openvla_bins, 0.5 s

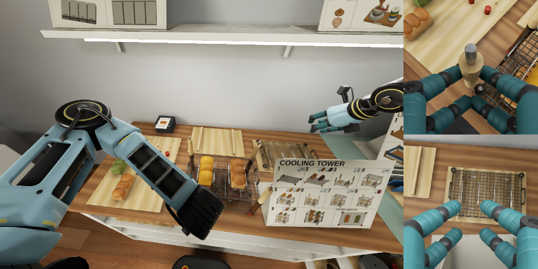R 433 -33 501, 2 24 97, 100 1 -2, 20, tips 18 -18 131, 19 18 131, -19 18 131, -19 -18 131. L -81 178 450, -36 18 92, 83 -39 40, 14, tips 19 15 130, 19 -15 130, -19 -5 127, -19 6 127. Base. Head 6 44. Camera 1515, 0 -72 -70

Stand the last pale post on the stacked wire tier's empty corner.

128 128 128 128 128 128 46 128 128 128 128 128 128 128 128 128 128 128 128 137 129 130 128 128 128 1 128 128 128 128 128 128 128 128 128 128 128 128 128 128 128 128 128
